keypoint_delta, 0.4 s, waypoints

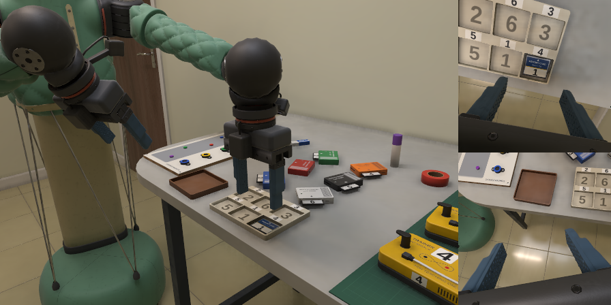R -193 172 588, 28 82 50, 87 0 -49, 80. L 36 265 532, 1 100 1, 64 0 -77, 71. Camera 1141, -2 33 94, 100 5 0

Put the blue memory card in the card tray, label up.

R500500500 L500453499506500494495501508
